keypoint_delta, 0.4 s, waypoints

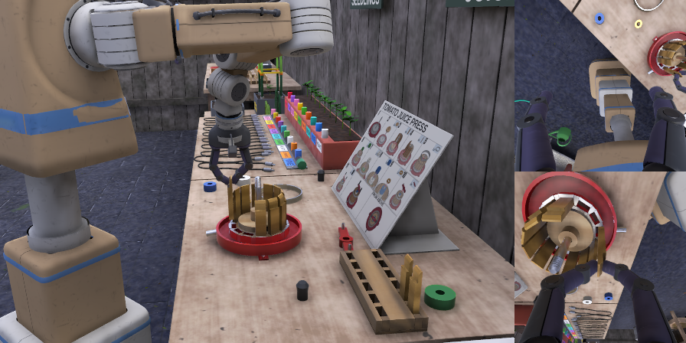R -71 371 1083, -4 95 30, -100 -1 -9, 0, tips 0 -9 145, 0 8 146. L -263 112 1335, 0 100 0, 76 0 -65, 126, tips 0 75 146, 0 -74 147. Base. Camera 533, -1 31 95, 100 2 0

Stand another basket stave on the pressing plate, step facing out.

R506522511495499500504499501t500519490i500472483 L500500500500500500500500500
